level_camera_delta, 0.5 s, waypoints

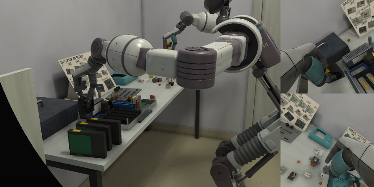R 201 314 2074, 0 100 0, -92 0 39, 2, tips 21 42 153, 24 74 155, 9 54 93. L -260 375 1230, -5 100 3, 92 5 -39, 7, tips 21 -39 152, 24 -77 154, 9 -55 79. Base. Camera 1325, -1 29 96, 100 4 0

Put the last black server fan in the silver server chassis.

R500500500500500500499t500500500i500500500m500500500 L531508597500490499493t504468487i506531487m500500500 B500500500
